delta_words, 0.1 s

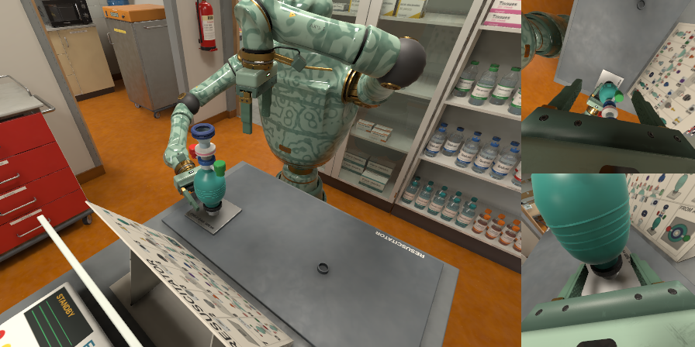R -154 566 599, 62 31 -72, -76 0 -65, 76. L -3 271 564, 0 100 0, -42 0 -91, 90. Base. Camera 625, 1 61 79, 100 -2 0

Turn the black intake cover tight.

R right 2 down 1 near 1 L right 0 B500500500
